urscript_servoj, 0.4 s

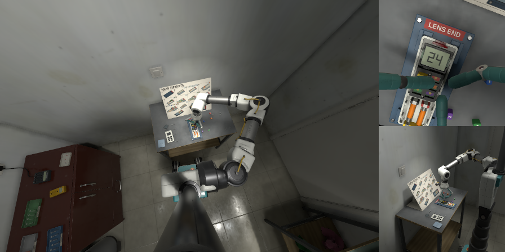R joints 94 41 -113 104 -94 68 -22, 458 -124 40, 0 0 -100, -8 -100 0, 20, tips 0 -17 167, 14 8 168, -14 8 168. Torso joints 394. Base. Camera 48 -14 1073, 36 -5 -93, -14 -99 0
servoj([1.6361, 0.7141, -1.9797, 1.8130, -1.6329, 1.1930, -0.3853])
rq_move(226)
set_thumb([0.000, -0.017, 0.167])
set_index([0.014, 0.008, 0.168])
set_middle([-0.014, 0.008, 0.168])
set_torso([0.394])
set_base([0.000, 0.000, 0.0000])

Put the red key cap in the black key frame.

servoj([1.6635, 0.8692, -1.9775, 1.6296, -1.5440, 1.2182, -0.2003])
set_middle([-0.014, 0.008, 0.167])
set_base([0.000, 0.000, 0.0003])
